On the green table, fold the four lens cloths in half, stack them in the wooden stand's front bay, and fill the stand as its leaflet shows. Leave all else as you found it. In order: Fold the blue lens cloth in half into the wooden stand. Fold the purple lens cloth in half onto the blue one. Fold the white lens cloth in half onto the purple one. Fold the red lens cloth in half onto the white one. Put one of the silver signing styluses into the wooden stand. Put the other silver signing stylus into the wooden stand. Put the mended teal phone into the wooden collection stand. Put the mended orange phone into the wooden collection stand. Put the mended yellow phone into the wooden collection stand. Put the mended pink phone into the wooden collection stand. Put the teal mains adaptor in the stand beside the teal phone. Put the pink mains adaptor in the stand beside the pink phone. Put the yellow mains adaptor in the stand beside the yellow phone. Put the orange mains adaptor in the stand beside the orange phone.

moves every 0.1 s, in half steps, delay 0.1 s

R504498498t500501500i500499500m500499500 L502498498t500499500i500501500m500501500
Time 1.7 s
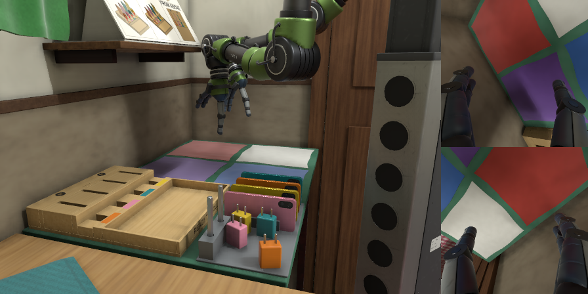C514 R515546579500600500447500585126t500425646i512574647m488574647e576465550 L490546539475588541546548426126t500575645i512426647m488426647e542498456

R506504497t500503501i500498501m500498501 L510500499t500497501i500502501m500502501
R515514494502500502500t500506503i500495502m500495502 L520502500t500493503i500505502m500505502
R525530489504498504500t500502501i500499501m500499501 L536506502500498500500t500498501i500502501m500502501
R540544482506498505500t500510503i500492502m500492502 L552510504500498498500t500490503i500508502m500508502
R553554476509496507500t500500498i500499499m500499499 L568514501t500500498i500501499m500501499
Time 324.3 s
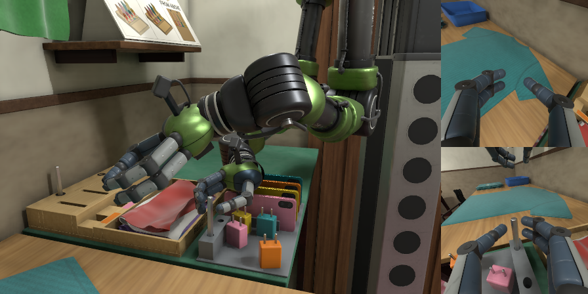C514 R495562392450518415414500550023t500479645i512519646m488519647e559523512 L466536353422550461455500590030t500524646i512477647m488477647e567525427

hold
hold
hold
hold
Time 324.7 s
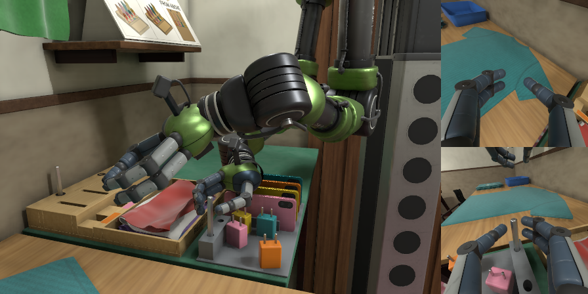C514 R495562391450518415414500550023t500479645i512519646m488519647e559523511 L466536353422550461455500590030t500524646i512477647m488477647e567525427

hold
hold
hold
R502500504
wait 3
Rt500504500i500496500m500495500
Rt500505500i500495500
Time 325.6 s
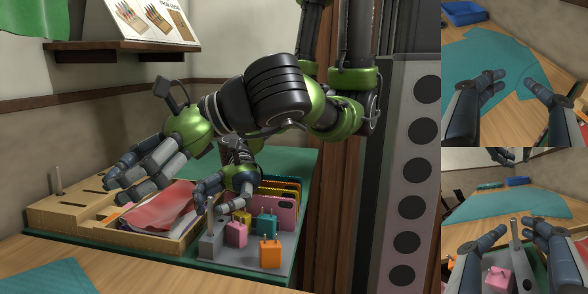C514 R495562391450518415414500550022t500479645i512519646m488519647e559523511 L466536353422550461455500590030t500524646i512477647m488477647e567525427

Rt500505500m500495500
Rt500505500i500495500m500494500
Rt500505500i500495500m500495500
Rt500505500i500495500m500494500
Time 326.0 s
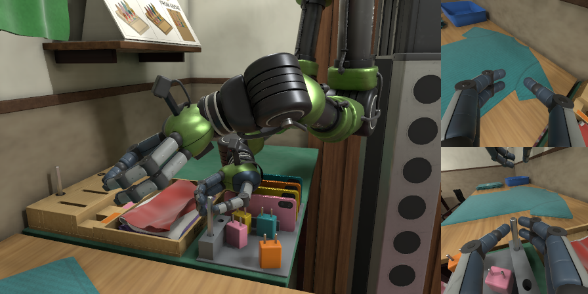C514 R495562391450518415414500550009t500486645i512513647m488512647e559523511 L466536353422550461455500590030t500524646i512477647m488477647e567525427

Rt500505500i500495500m500494500
Rt500500499i500495500m500499499
Rt500503498i500498499m500497498
Rt500507497i500497498m500495497
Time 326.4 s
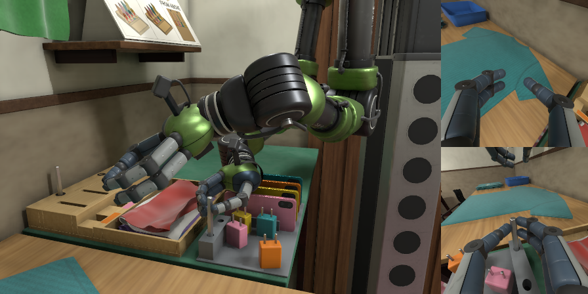C514 R495562391450518415414500550007t500486646i512510647m488511647e559523511 L466536353422550461455500590030t500524646i512477647m488477647e567525427

Rt500510496i500496497m500493497
Rt500509497m500494498
Ri500495498
Rt500507497
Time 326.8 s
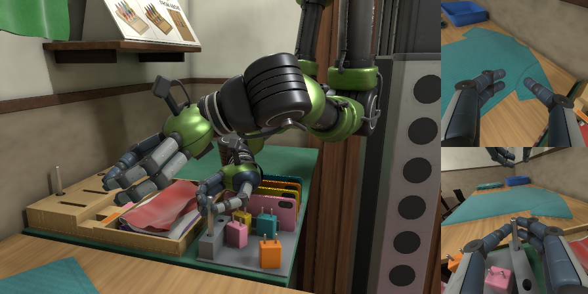C514 R495562391450518415414500550005t500488645i512511646m488511647e559523511 L466536353422550461455500590030t500524646i512477647m488477647e567525427

hold
hold
R502496502t500508497i500493498m500492497
R502492502t500509497
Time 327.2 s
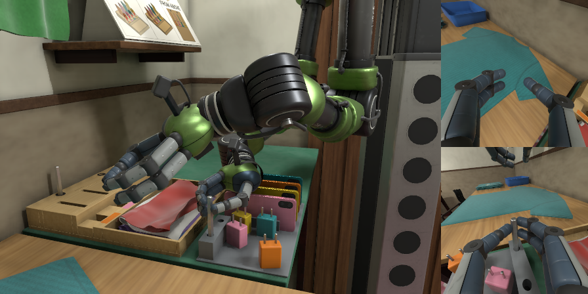C514 R495562391450518415414500550005t500488645i512511646m488511647e559523511 L466536353422550461455500590030t500524646i512477647m488477647e567525427

R504486502i500493497
R504482502i500493497m500492497
R504474502
R502468500
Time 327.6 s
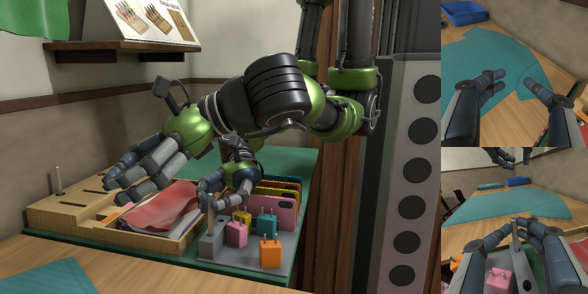C514 R495560392450518415414500550005t500488645i512510646m488510647e559523512 L466536353422550461455500590030t500524646i512477647m488477647e567525427

R502462500
R502458502
R500452504
R495450508500504500500
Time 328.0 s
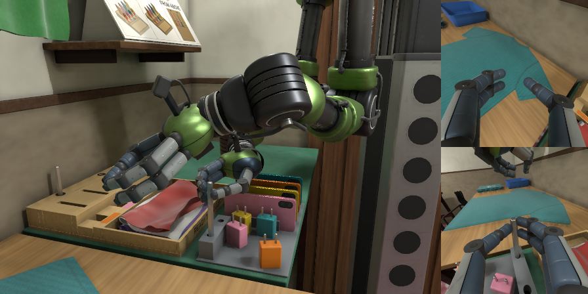C514 R495554392450518415414500550005t500488645i512510646m488510647e560524513 L466536353422550461455500590030t500524646i512477647m488477647e567525427

R484446520498510500500
R470448535498518500500
R456458550498522502500
R449472559498524502500
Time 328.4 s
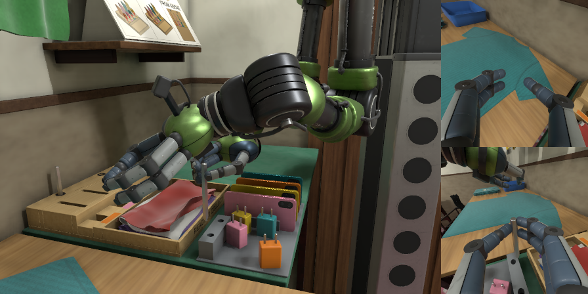C514 R491546396444517419418500557005t500488645i512510646m488510647e563524516 L466536353422550461455500590030t500524646i512477647m488477647e567525427

R443484566500524502500
R438490574500524500500
R433494581500524500500
R428494589498524500500
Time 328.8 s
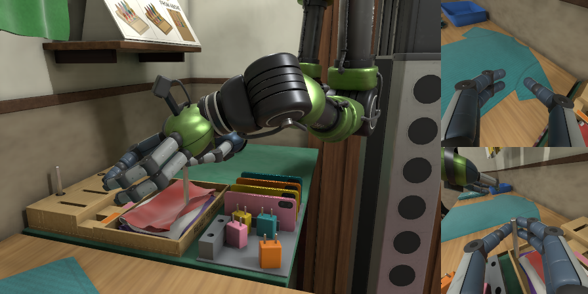C514 R480544407434517427426500567005t500488645i512510646m488510647e565525520 L466536353422550461455500590030t500524646i512477647m488477647e567525427

R424494592498526502500
R421494596500526502500
R419496598500526502500
R419496598500526500500
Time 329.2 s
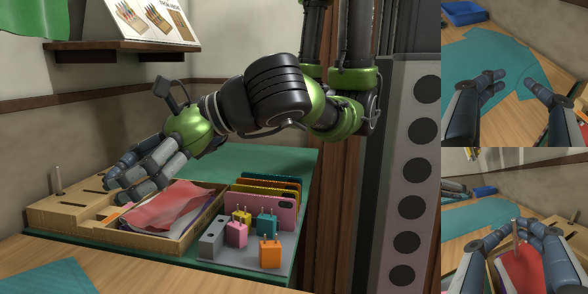C514 R467543423425517436436500576005t500488645i512510646m488510647e567525523 L466536353422550461455500590030t500524646i512477647m488477647e567525427

R419498596500524500500
R422498592500524500500
R424498586500522502500
R427498581500522502500
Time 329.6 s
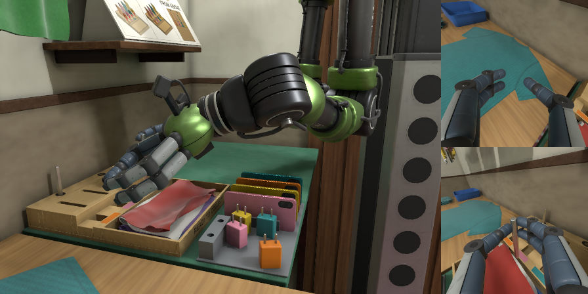C514 R454543438417517447446500584005t500488645i512510646m488510647e566525524 L466536353422550461455500590030t500524646i512477647m488477647e567525427

R430498575500522500500
R430500571500522500500
R432504567500520500500
R433506565500520500500
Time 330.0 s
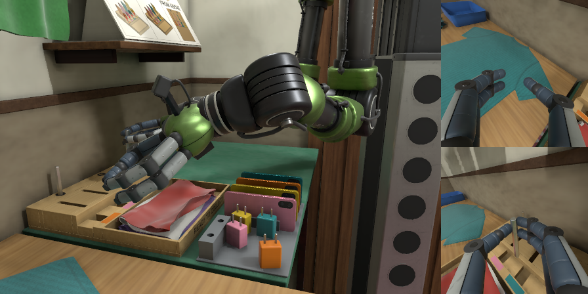C514 R442543450411516456456500590005t500488645i512510646m488510647e563525523 L466536353422550461455500590030t500524646i512477647m488477647e567525427

R435508563500520500500
R435508561500518500500
R437510560500518500500
R437512558500518500500
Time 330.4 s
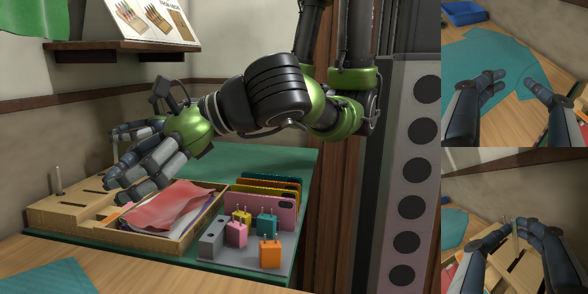C514 R431545460408516466465500594005t500488645i512510646m488510647e558524523 L466536353422550461455500590030t500524646i512477647m488477647e567525427

R442512552500516500500
R449512545500514500500
R460508536500510500500
R471506527500508500500
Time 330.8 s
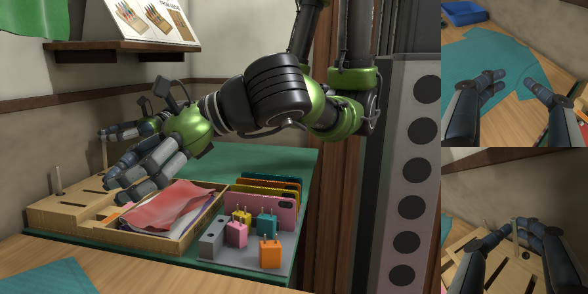C514 R422547467405516473473500596005t500488645i512510646m488510647e552523522 L466536353422550461455500590030t500524646i512477647m488477647e567525427

R484504516
hold
R500500504
hold
